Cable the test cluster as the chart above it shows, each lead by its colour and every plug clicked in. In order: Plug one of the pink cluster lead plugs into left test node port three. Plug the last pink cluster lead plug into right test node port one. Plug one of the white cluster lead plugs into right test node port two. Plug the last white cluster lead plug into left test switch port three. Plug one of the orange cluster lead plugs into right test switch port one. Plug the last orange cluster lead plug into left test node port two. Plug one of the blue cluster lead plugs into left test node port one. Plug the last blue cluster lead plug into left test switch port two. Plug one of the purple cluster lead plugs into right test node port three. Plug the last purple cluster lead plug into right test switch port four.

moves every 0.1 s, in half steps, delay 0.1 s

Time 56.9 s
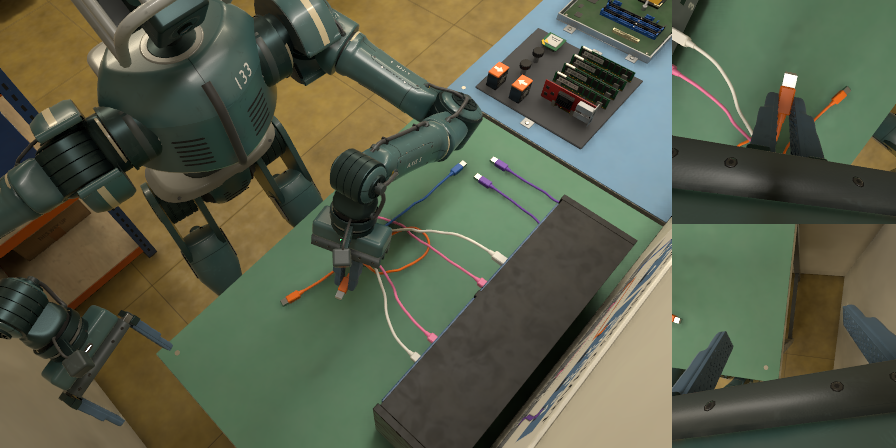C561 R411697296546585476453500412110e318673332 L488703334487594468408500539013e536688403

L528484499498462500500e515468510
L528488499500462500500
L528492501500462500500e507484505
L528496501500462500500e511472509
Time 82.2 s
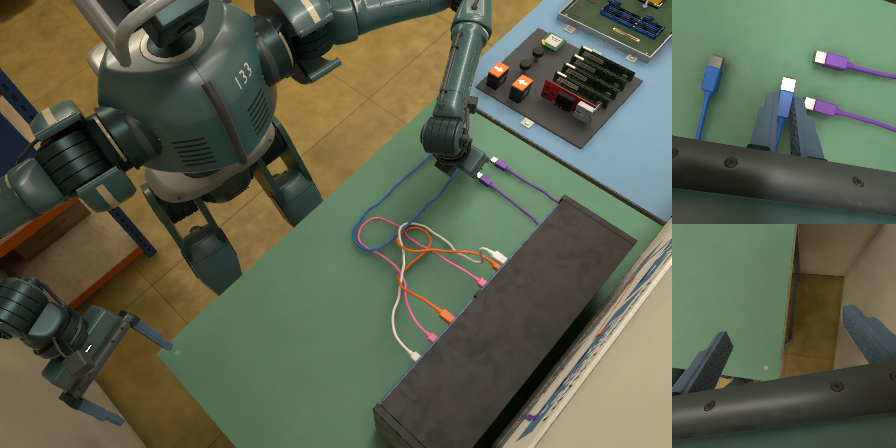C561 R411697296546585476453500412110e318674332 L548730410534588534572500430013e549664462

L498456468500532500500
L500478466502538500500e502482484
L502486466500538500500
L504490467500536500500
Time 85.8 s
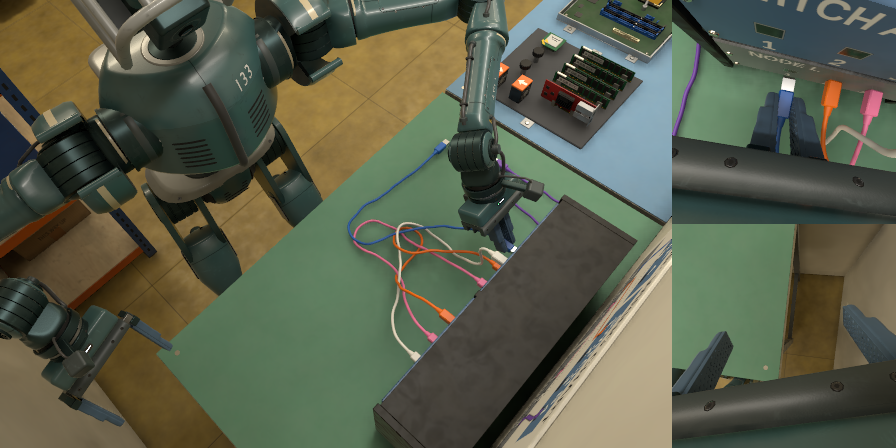C561 R411697296546585476453500412110e318674332 L559725359535588466430500429013e551661450

L505500495
L505500493
L507500493
L509500493
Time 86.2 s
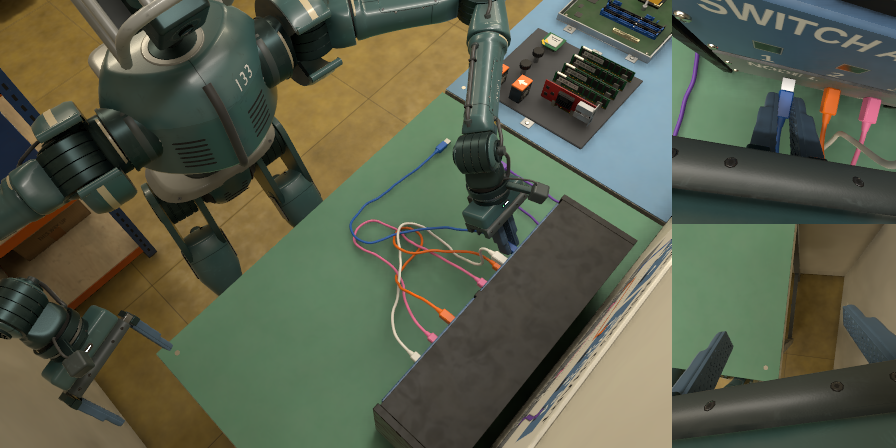C561 R411697296546585476453500412110e318674332 L560725357534588466430500429013e551661449

hold
hold
L504498498
hold
L504498498
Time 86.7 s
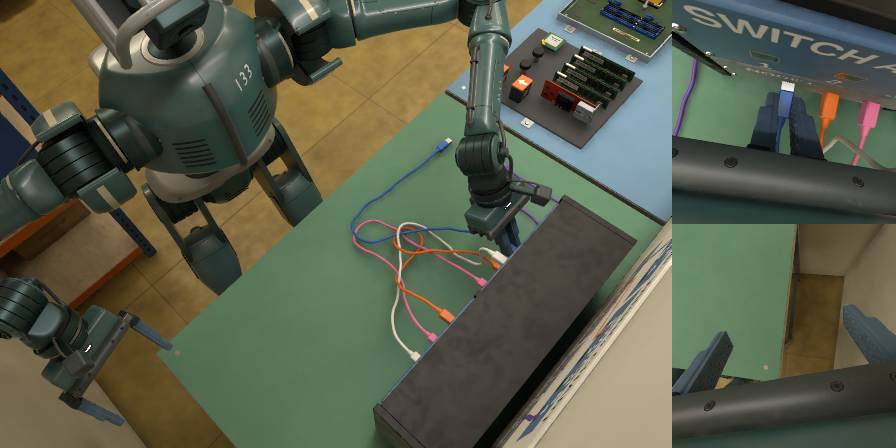C561 R411697296546585476453500412110e318674332 L561725357534588467430500429013e551661448

L509500493498500496500
L514500486
L518498484496500497500
L522500481
L522500481
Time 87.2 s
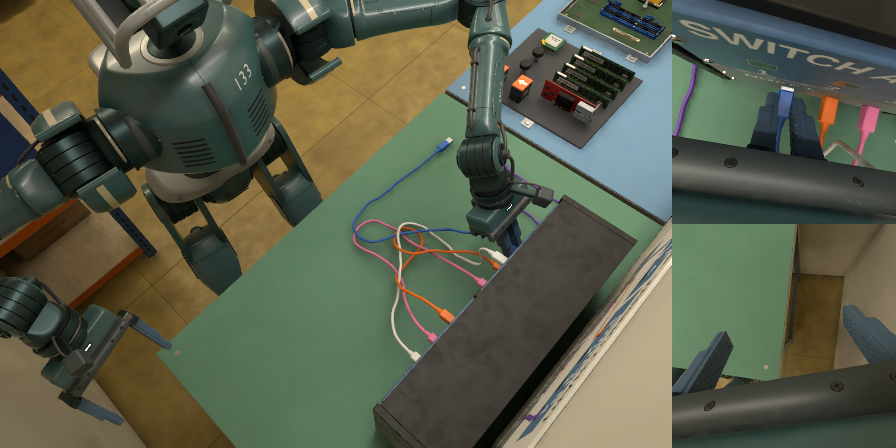C561 R411697296546585476453500412110e318674332 L562725356534587466430500429013e551661447

L522500481495500495500
L522500481493498491500
L522500481489498489500
hold
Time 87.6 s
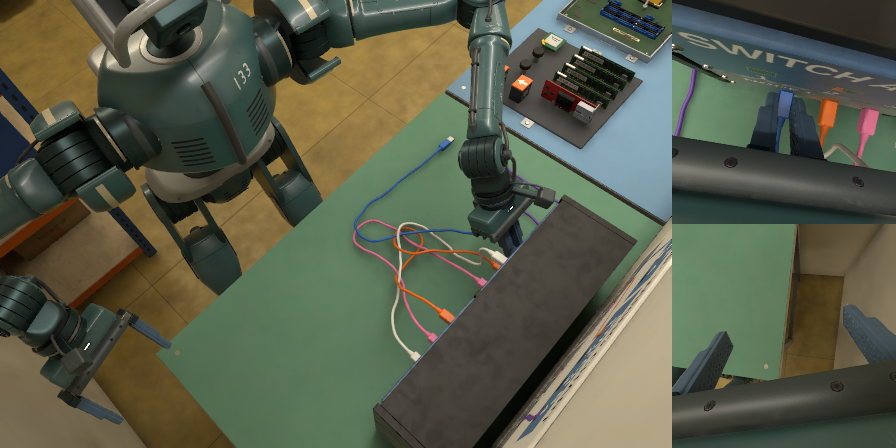C561 R411697296547585476453500412110e318674332 L562725356535587466430501429013e551661447

hold
hold
L514500486496500497500
L507498493498500498500
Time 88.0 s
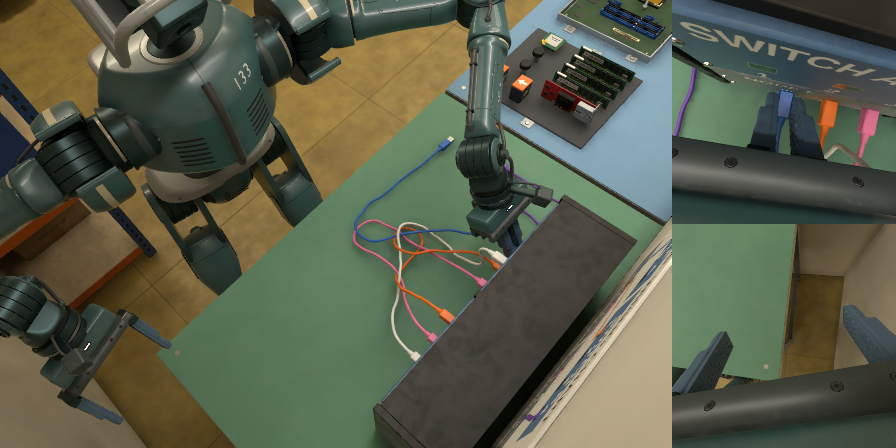C561 R411697296547585476453500412110e318674332 L562725356536587465430500429013e551661448

L502498498498500498500
L498498502500500500500
L498498502
hold
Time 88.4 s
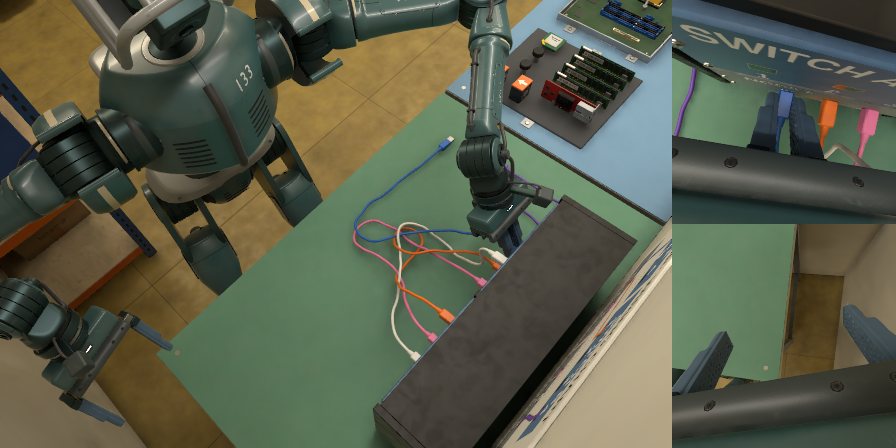C561 R411697296546585476453500412110e318674332 L562725356535587465430500429013e551661448

hold
L498498502500500500521
hold
hold
hold
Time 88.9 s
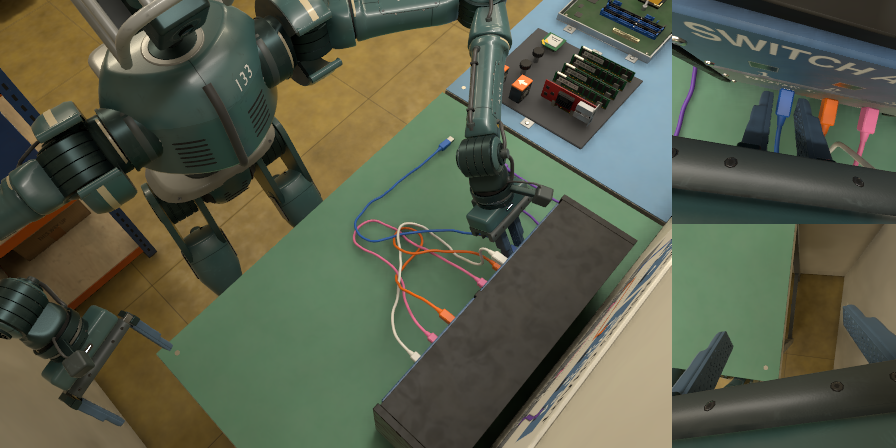C561 R411697296546585476453500412110e318674332 L562725356535587465430500429027e551661448

hold
hold
L493490507
L482470518
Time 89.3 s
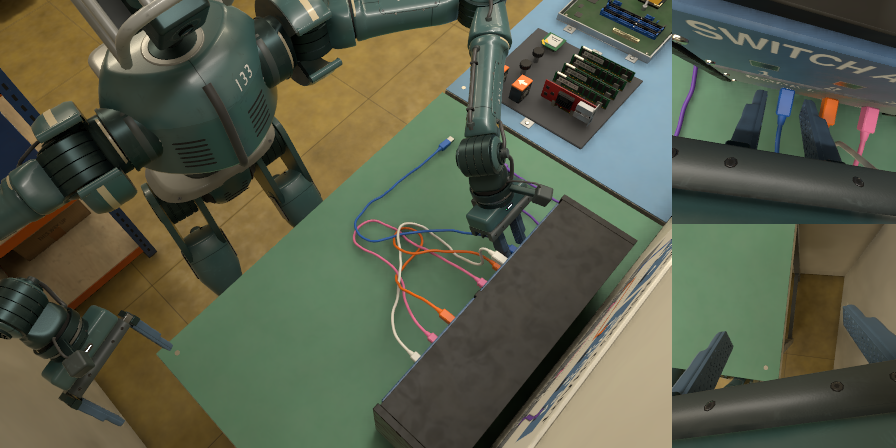C561 R411697296546585476453500412110e318674332 L562725356536587465430500429034e551661448

L472452536500492502500
L465446557504482503500e495476537
L468456564507472507500
L476474565507466509500
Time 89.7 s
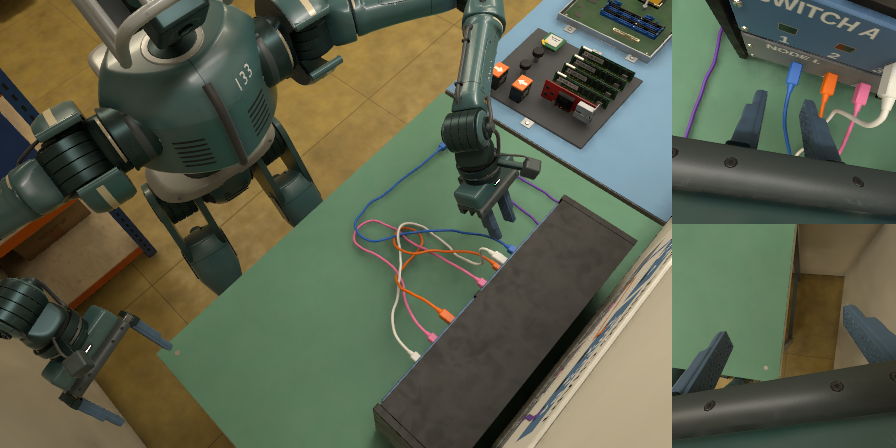C561 R411697296546585476453500412110e318674332 L556715365537588469436500423034e550659454

L484490563507462509500
L483494561505462509500
L483494561505462509500
L483494561505462511500
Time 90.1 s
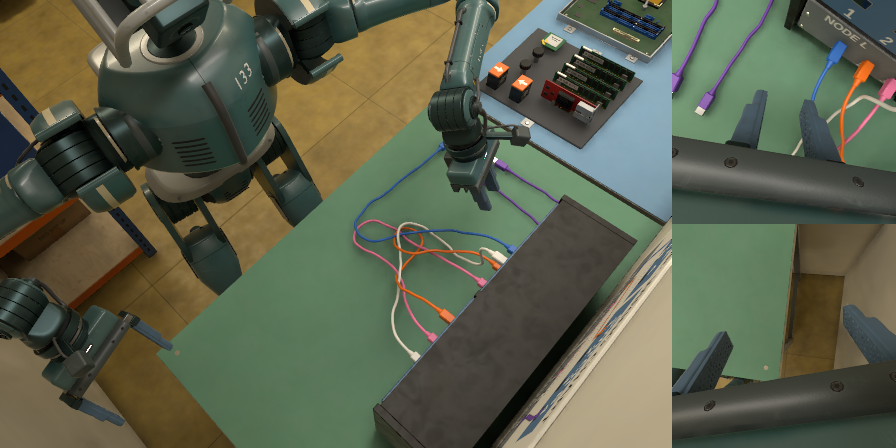C561 R411697296546585476453500412110e318674332 L552712378537591483459500409034e549658460

L483496561503462512500
L483498559503462512500
L483500559503462512500
L483504559501462512500
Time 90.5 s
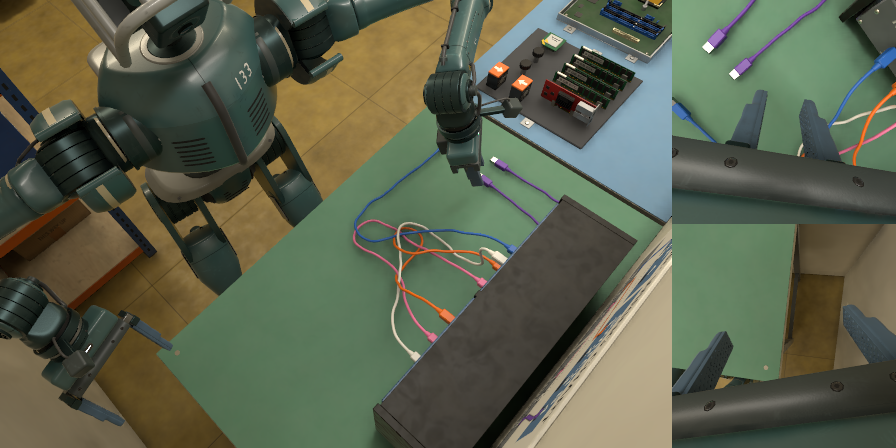C561 R411697296546585476453500412110e318674332 L548711393532595497490500401034e547659468

L483506559501462512500
L481508559501462512500
L481510557499462510500
L481512557497462510500
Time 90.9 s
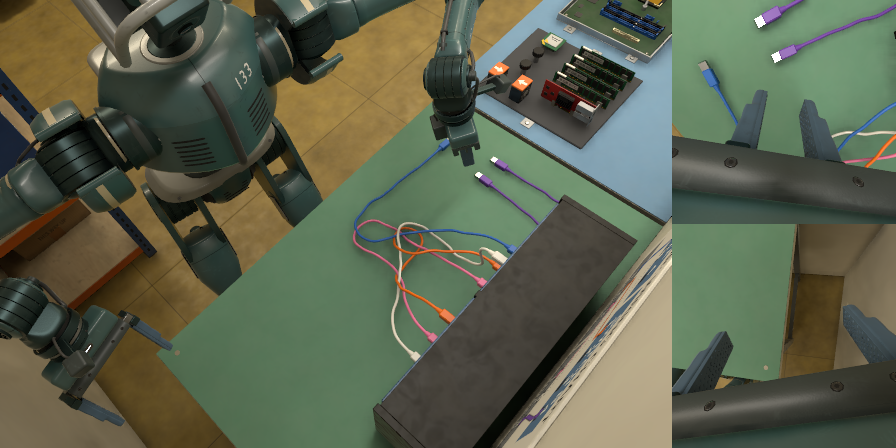C561 R411697296546585476453500412110e318674332 L544712404525597504515500401034e545661474

L481512557497464510500
L483514557497464510500
L483516555497462510500
L480516553495462511500
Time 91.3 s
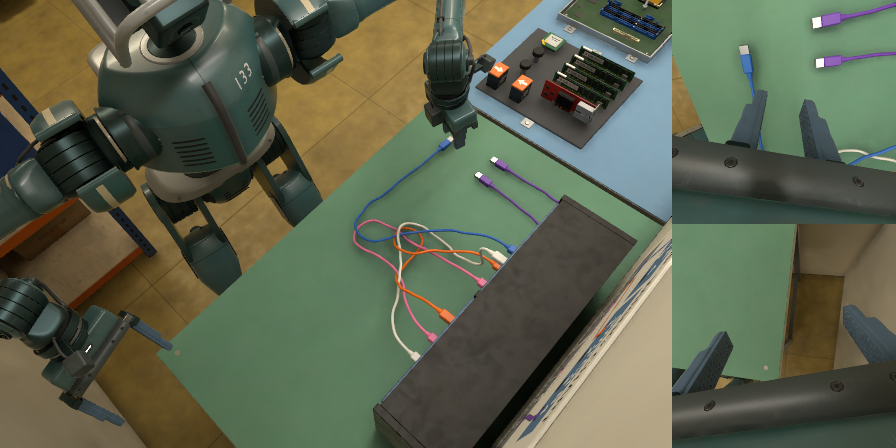C561 R411697296546585476453500412110e318674332 L540716417515599507544500410034e538666488

L484524548495464509500
L489538542495466507500
L496544529497472504500e471518528
L500542514500482502500e488510514
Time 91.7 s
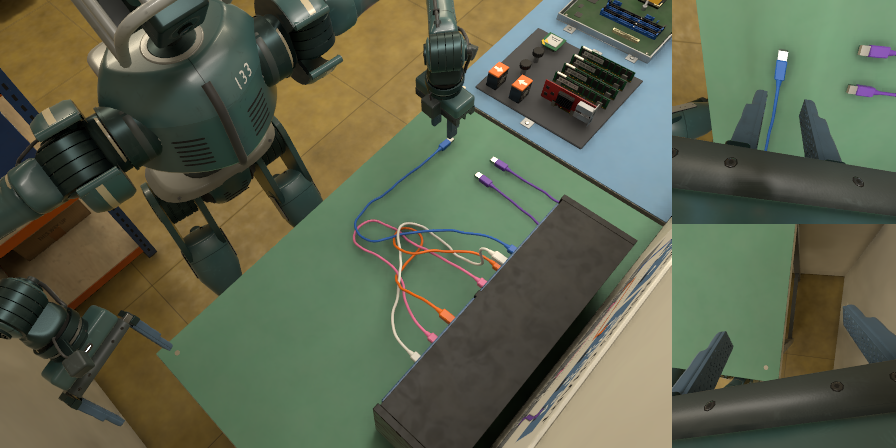C561 R411697296546585476453500412110e318674332 L538722426509599506563499423034e531669496

L502528504500490502500e498502500
L500512500
L500504500500500500500
hold
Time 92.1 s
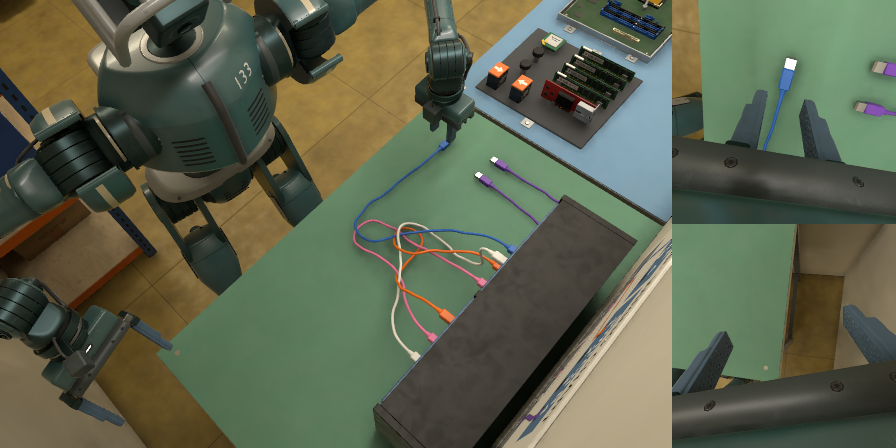C561 R411697296546585476453500412110e318674332 L538727427507600507568500427034e529671498

L500500500
L502512502500500500489
L507532505500502500500
L509548507500504500500
L507552505
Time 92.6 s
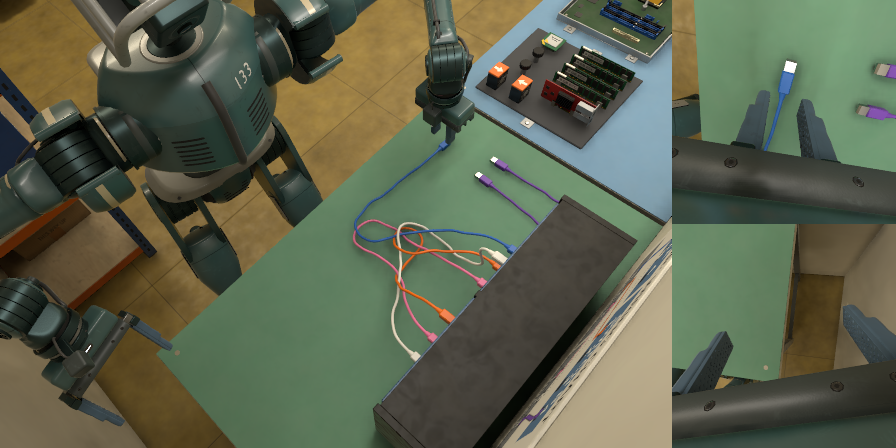C561 R411697296546585476453500412110e318674332 L539731428507599507567500426023e529670498

L504546503
L504536501
L502522502
hold
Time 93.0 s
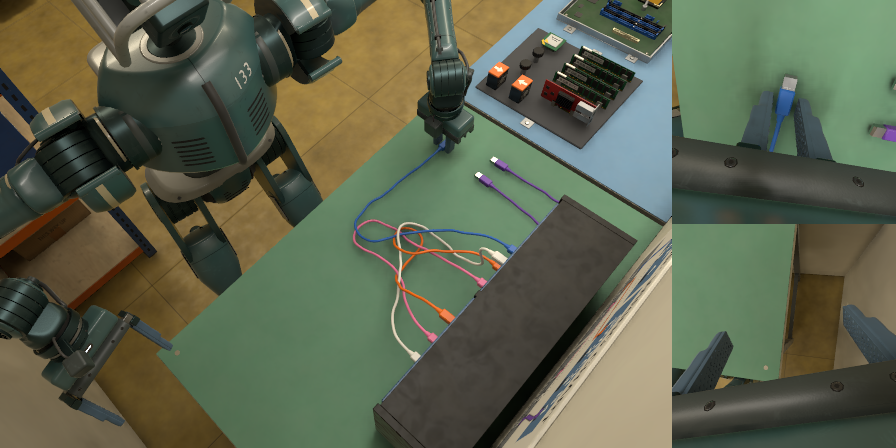C561 R411697296546585476453500412110e318674332 L540740428507599507567500425023e530670498

hold
hold
L500506502500500500477
hold
hold
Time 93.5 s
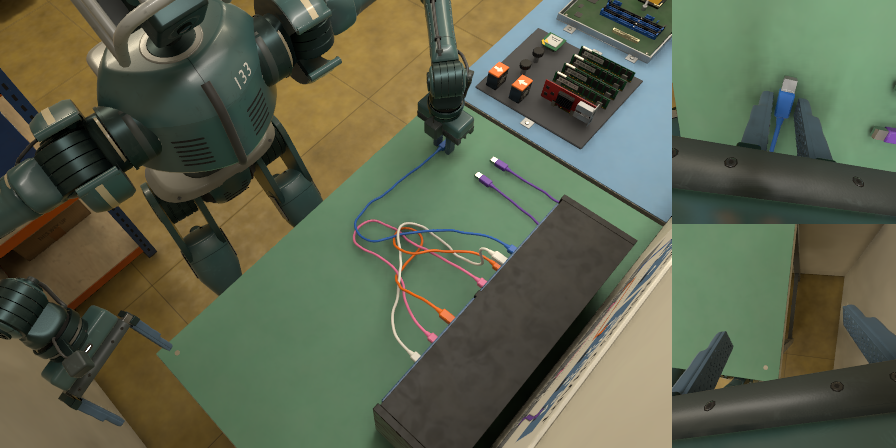C561 R411697296546585476453500412110e318674332 L540740428507600507566500425017e530670498

hold
L502506500
hold
L502492498
L500468498
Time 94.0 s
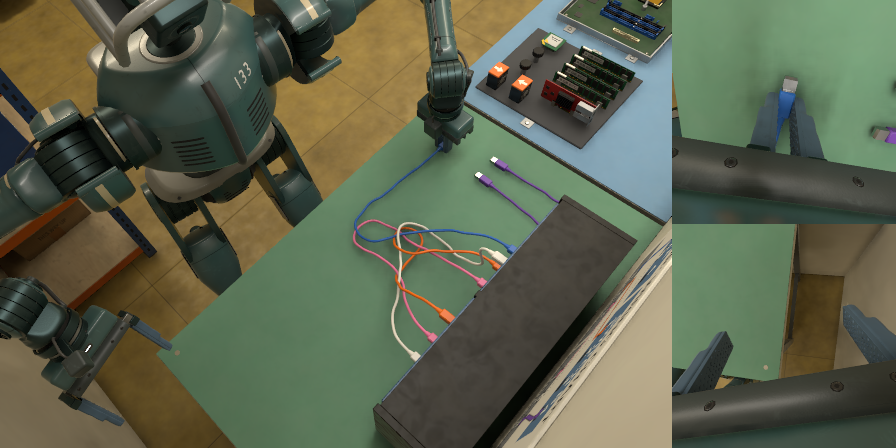C561 R411697296546585476453500412110e318674332 L540739428507600507566500425013e530670498

L497434494500502500500e495508505
L496408486500508500500e503508496
L499404472500518500500
L501416458502530500500
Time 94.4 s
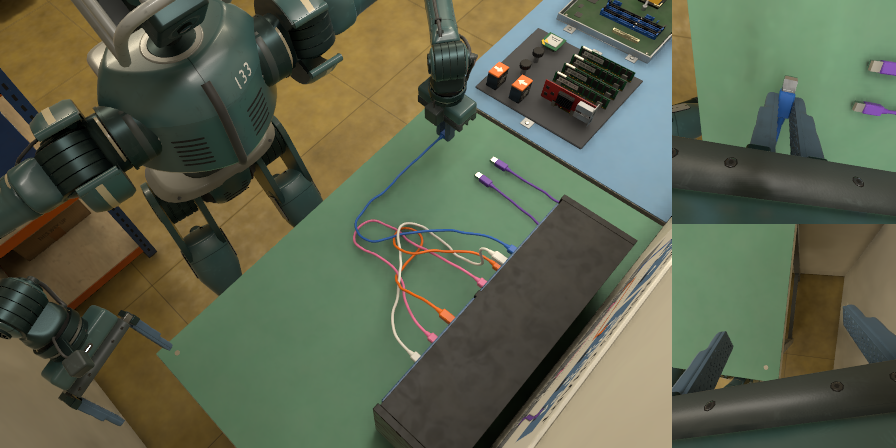C561 R411697296546585476453500412110e318674332 L539723425508600506562499421013e531671497

L503432447502536500500
L503446443500538500500
L503454443500540500500
L505456443500540500500
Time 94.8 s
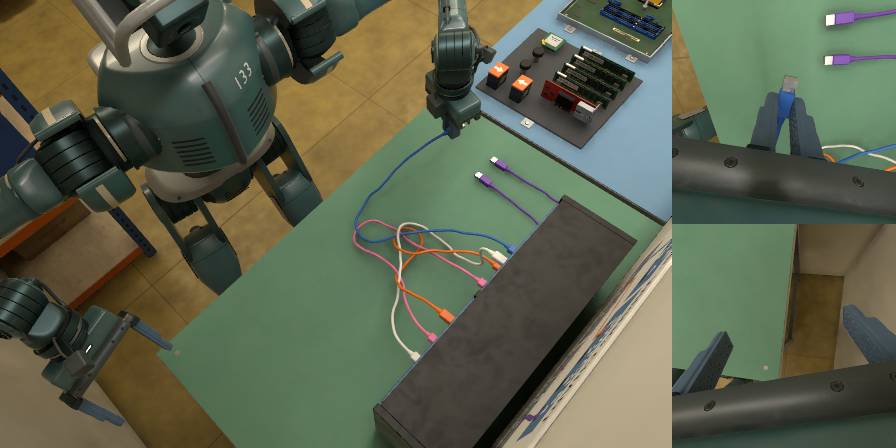C561 R411697296546585476453500412110e318674332 L540710413510599504538500407013e539665486

L505460443500538500500
L503464445500538500500
L503470445500538500500
L503474443500538500500
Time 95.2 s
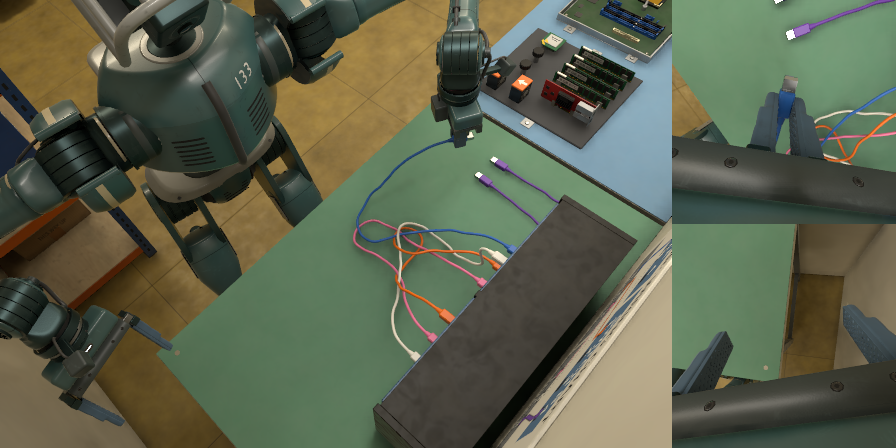C561 R411697296546585476453500412110e318674332 L541703403510599502513501401013e544660477

L503480443500538500500
L503486445498538500500e511476456
L503492445498538500500
L505496443500538500500
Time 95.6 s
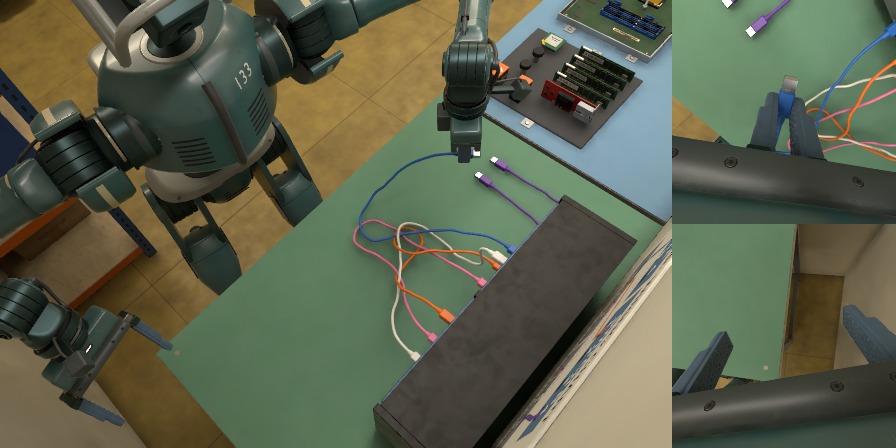C561 R411697296546585476453500412110e318674332 L541699389510600499482501402013e548654464

L505502443500538500500
L503506443500538498500
L503508445498538498500
L503510445500538500500
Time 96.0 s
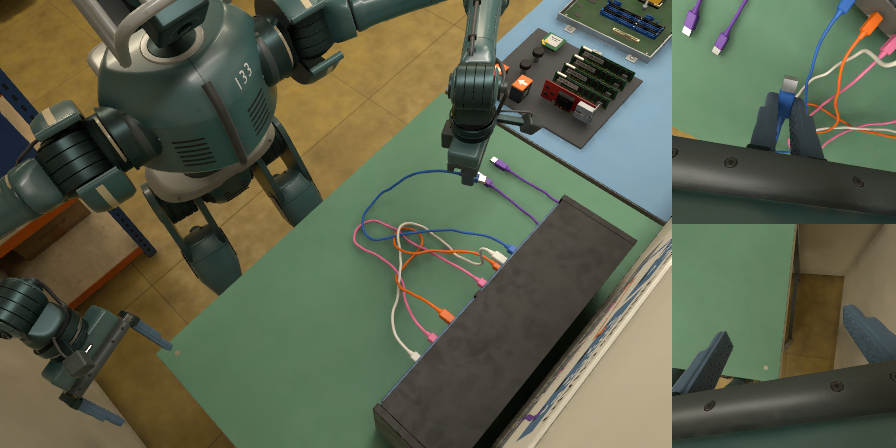C561 R411697296546585476453500412110e318674332 L542700379510599497458501409013e549652455

L507512443500538500500
L513518442500536500500
L523524445498530500500
L534528451498520500500e499502462
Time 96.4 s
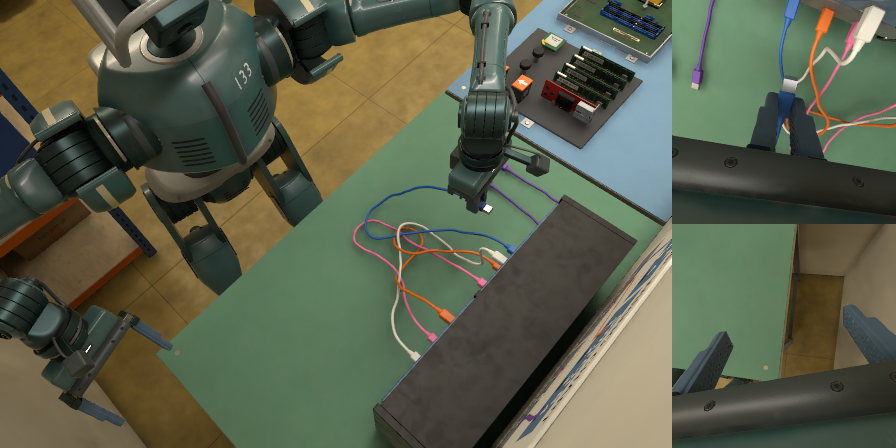C561 R411697296546585476453500412110e318674332 L545704365508600494433501425013e550653443

L535524459500510498500
L531512470500504498500
L520504481
L509500491
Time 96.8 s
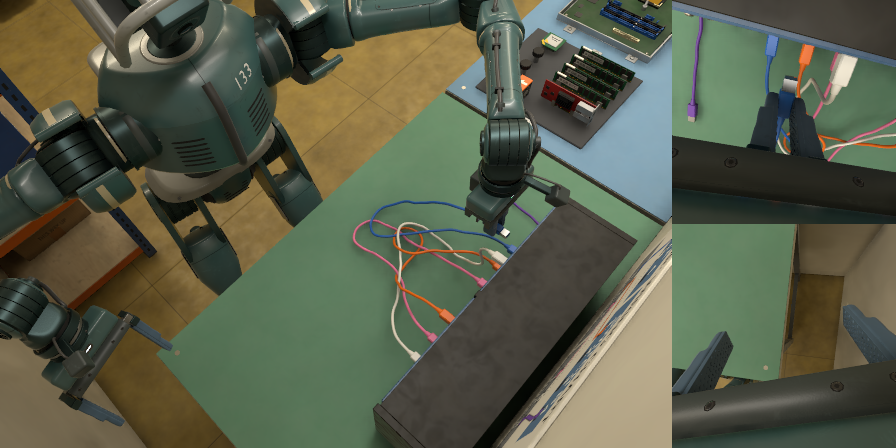C561 R411697296546585476453500412110e318674332 L551707358508600494430501429013e550653437

L502500498
hold
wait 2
L507500495498500500500
L517500488
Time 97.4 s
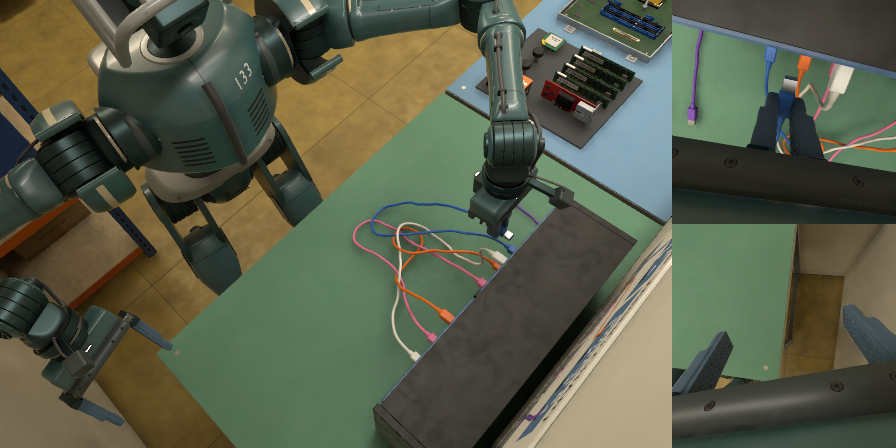C561 R411697296546585476453500412110e318674332 L552707358508599494430501429013e550653437

L516500486
L511500489
L507500493
L507500493
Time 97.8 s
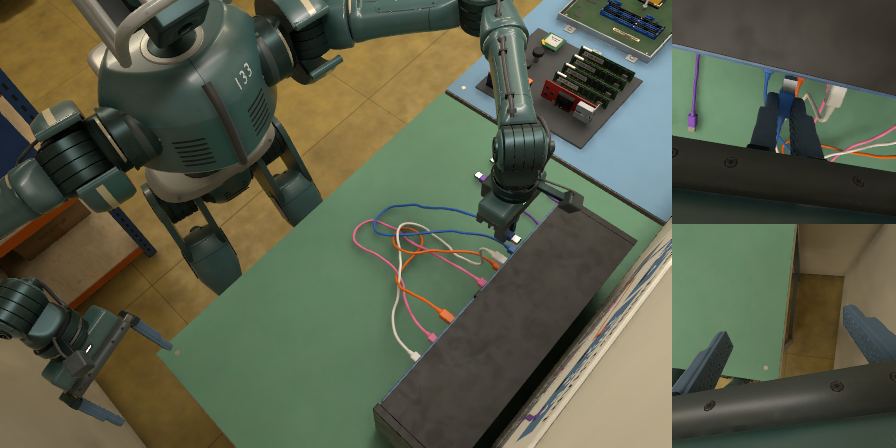C561 R411697296546585476453500412110e318674332 L554707356508599493430500429013e549654435

L507500493
L505500493
L507500493
L509500491
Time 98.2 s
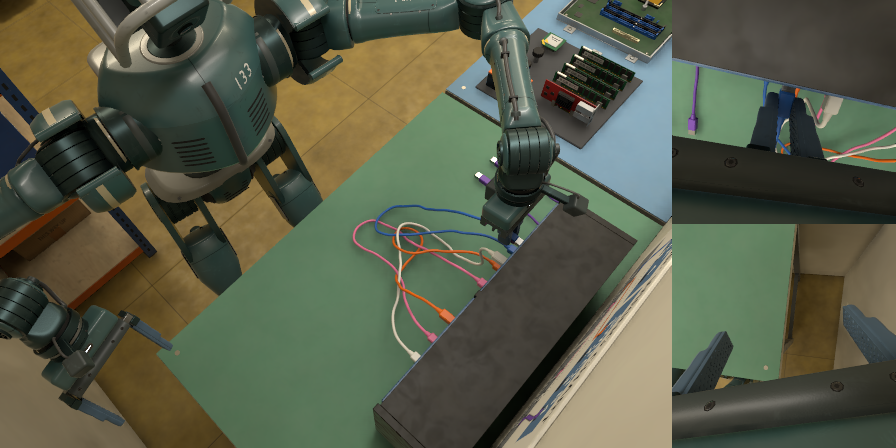C561 R411697296546585476453500412110e318674332 L556707355508599493430501429013e549654433

hold
hold
L496500502
L488500514
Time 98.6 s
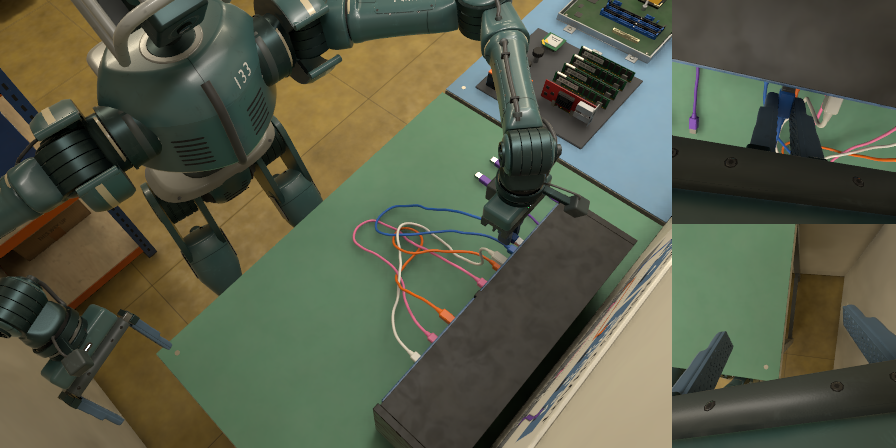C561 R411697296546585476453500412110e318674332 L556707355507600494430501429013e549654433

L486500514
L493498507
hold
hold
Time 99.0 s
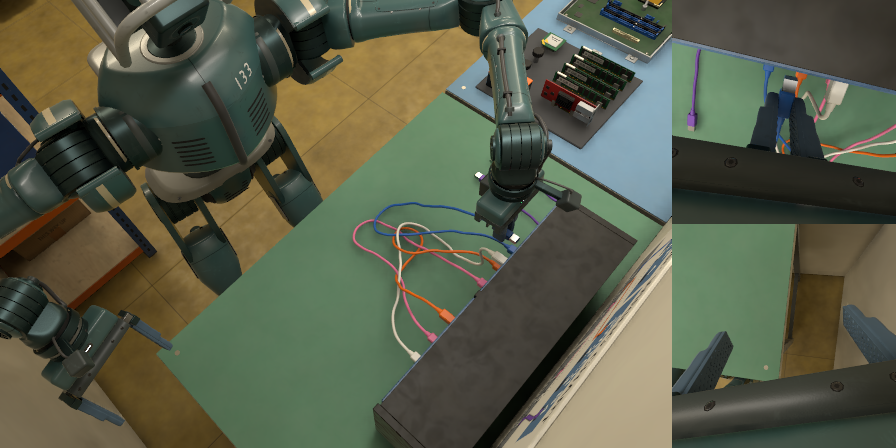C561 R411697296546585476453500412110e318674332 L554707356508599493430500429013e550654435

hold
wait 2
L504500498
L505500495500502502500
L505500493
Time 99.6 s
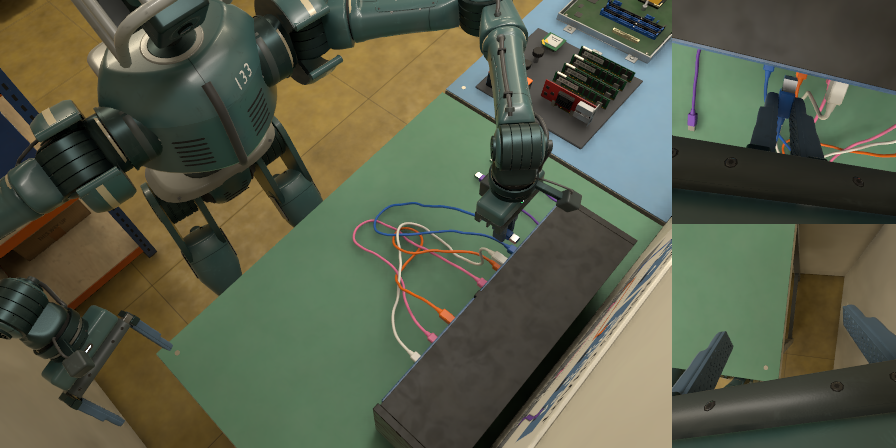C561 R411697296546585476453500412110e318674332 L554707356508599493430500429013e549654435

hold
L503500496
L505500495
L505500493
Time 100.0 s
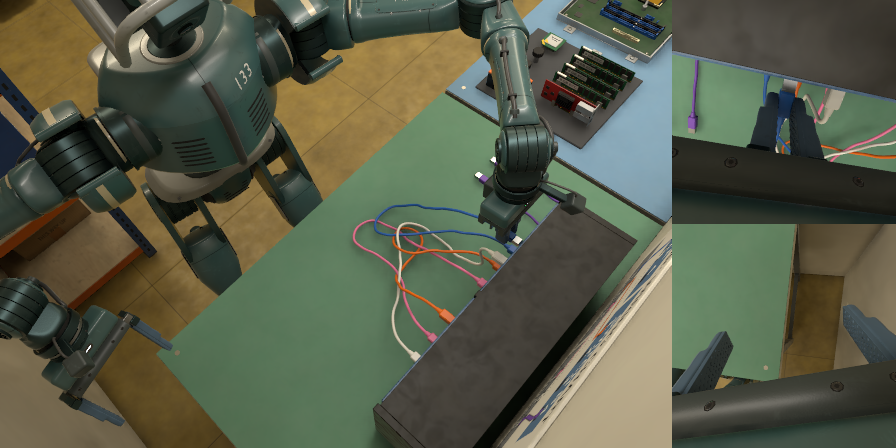C561 R411697296546585476453500412110e318674332 L555707355507600493429500429013e549654434

L505500493
L507500495
L509500493
hold
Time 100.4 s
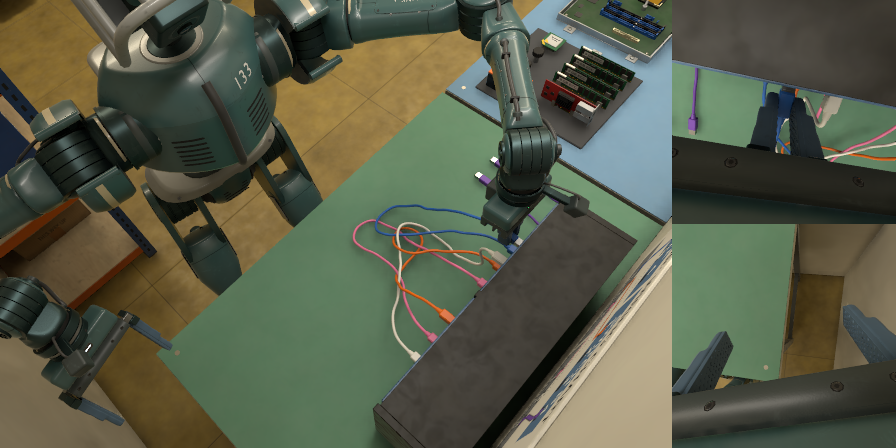C561 R411697296546585476453500412110e318674332 L555707354506600494429500430013e549654433

hold
L499502504
L488502514
L486500514e502494514
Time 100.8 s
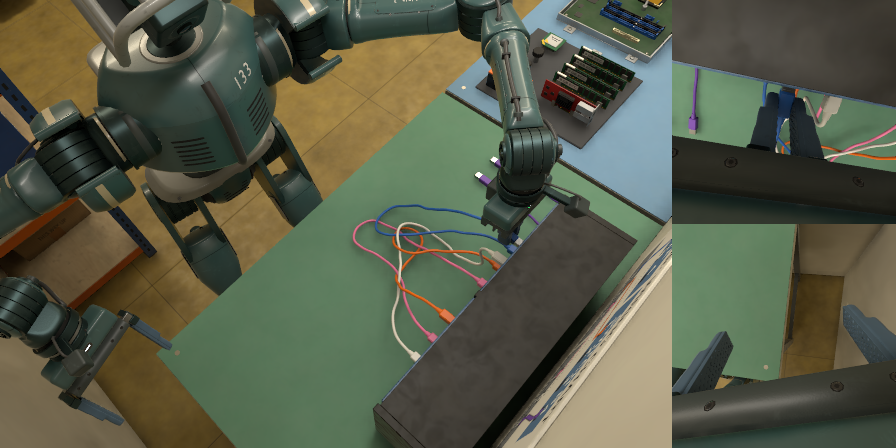C561 R411697296546585476453500412110e318674332 L555708355507600493429500429013e550654435

L493498507e499490508
Le500498498
hold
hold
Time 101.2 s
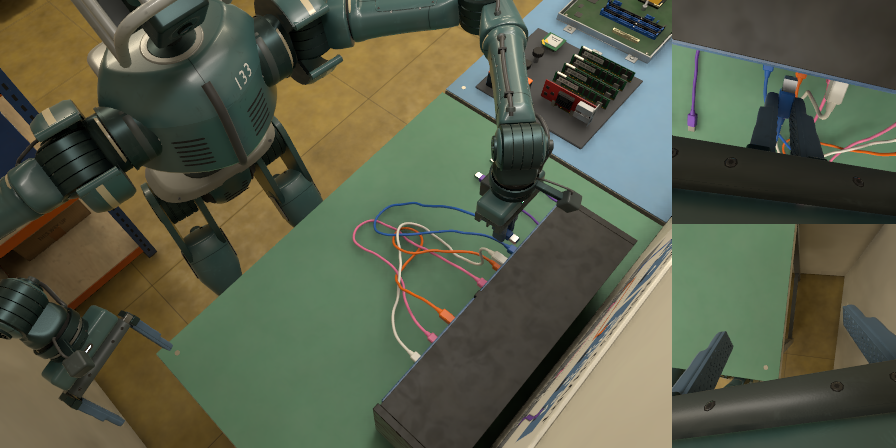C561 R411697296546585476453500412110e318674332 L554707356507600493429500429013e550654435

hold
L500498500500498500500
L500498498
L501500494
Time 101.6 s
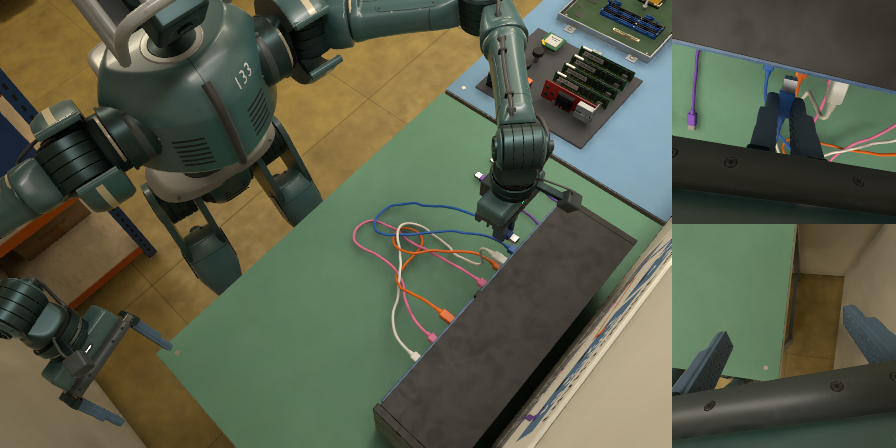C561 R411697296546585476453500412110e318674332 L554707356507600493430500429013e549654435

L505500491
L507500493
L507500493
L505500493
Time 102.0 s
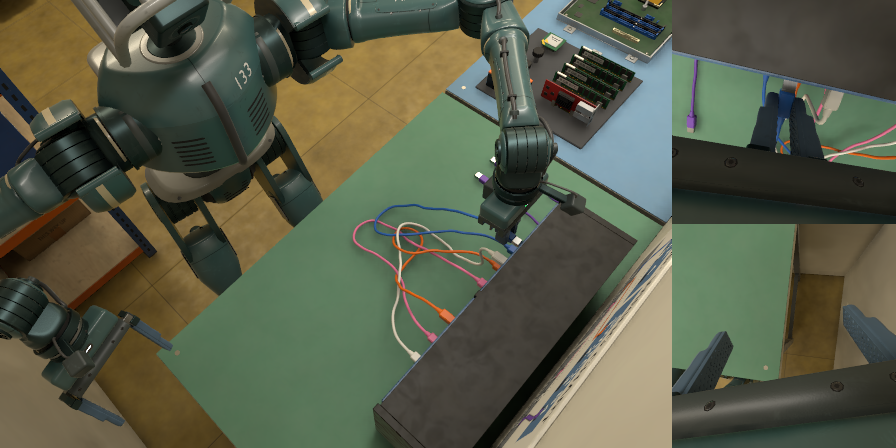C561 R411697296546585476453500412110e318674332 L555707355507600493430500429013e549654434

L507500493
L507500495
L509500493500500498500
hold
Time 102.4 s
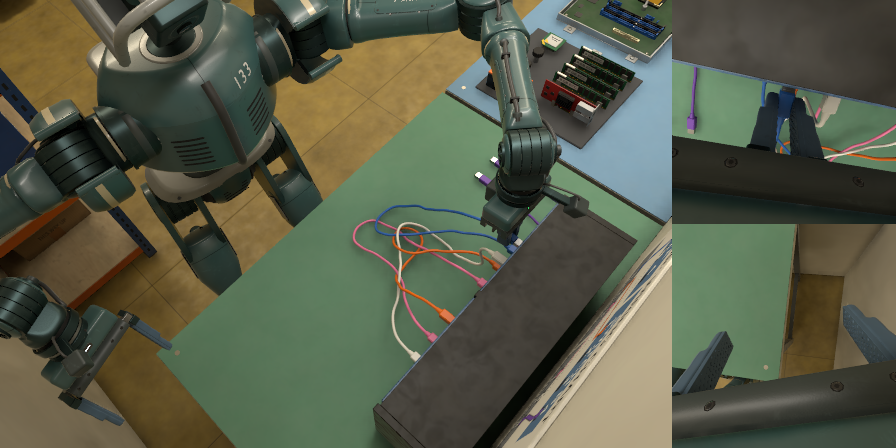C561 R411697296546585476453500412110e318674332 L555707354506600494429500429013e549654432

L509500493
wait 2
L499500504
L488500514
L486500514
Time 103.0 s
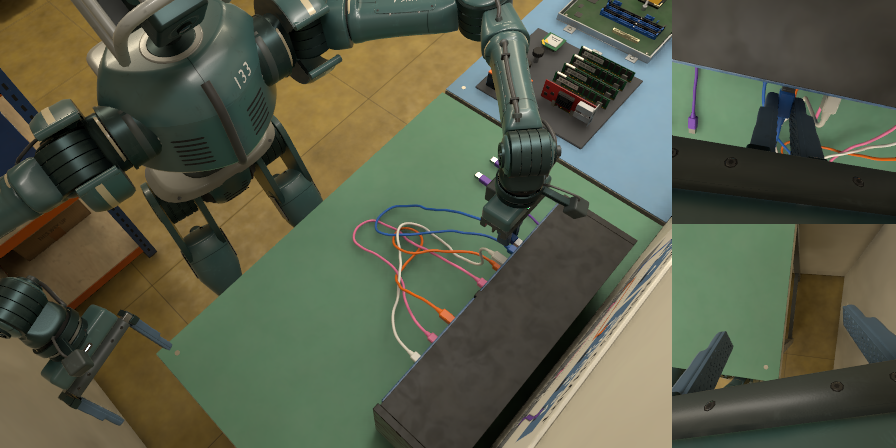C561 R411697296546585476453500412110e318674332 L555707354507600494430501429013e549654433

hold
hold
hold
L502500504
